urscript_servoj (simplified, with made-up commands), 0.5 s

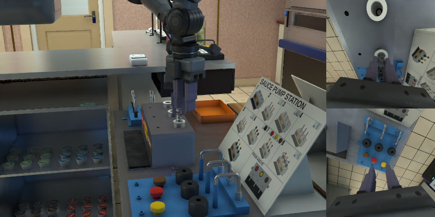R joints 97 68 -110 111 -77 -2 -77, 415 -384 273, 0 0 -100, 49 -87 0, 29. L joints 81 -7 -110 67 -61 4 59, 454 -116 167, -5 -16 -99, 96 -27 0, 20. Torso joints 580. Base. Camera 217 -1286 561, 15 94 -31, 99 -16 -2
right: servoj([1.6961, 1.1911, -1.9128, 1.9386, -1.3420, -0.0373, -1.3496])
right: rq_move(177)
left: servoj([1.4065, -0.1186, -1.9170, 1.1680, -1.0658, 0.0613, 1.0371])
left: rq_move(201)
set_torso([0.580])
set_base([0.000, 0.000, 0.0000])

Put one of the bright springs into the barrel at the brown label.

left: servoj([1.3717, -0.1342, -1.9391, 1.1204, -1.0403, 0.0565, 1.0100])
left: rq_move(158)
set_base([0.000, 0.000, 0.0001])
